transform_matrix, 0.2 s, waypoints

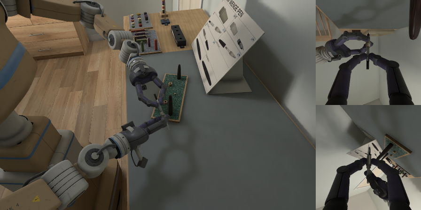R 579 -29 113, 67 72 -20, -64 42 -64, 7, tips 0 -11 146, 0 12 145. L 563 7 148, 47 -85 -23, 88 48 2, 0, tips 0 8 145, 0 -9 146. Base. Camera 601 -396 560, -7 69 -72, 100 5 -5
right matrix: 0.371 -0.644 0.669 0.579 -0.557 0.422 0.715 -0.029 -0.743 -0.638 -0.202 0.113; gripper: 0.007; thumb: 0.000 -0.011 0.146; index: 0.000 0.012 0.145
left matrix: -0.094 0.879 0.468 0.563 0.207 0.477 -0.854 0.007 -0.974 0.017 -0.227 0.148; gripper: 0.000; thumb: 0.000 0.008 0.145; index: 0.000 -0.009 0.146
base: 0.000 0.000 0.000

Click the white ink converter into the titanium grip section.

right gripper: 0.000; thumb: 0.000 0.011 0.134; index: 0.000 -0.015 0.131
left matrix: -0.094 0.878 0.469 0.563 0.208 0.478 -0.854 0.007 -0.974 0.017 -0.227 0.148; thumb: 0.000 -0.018 0.129; index: 0.000 0.029 0.119
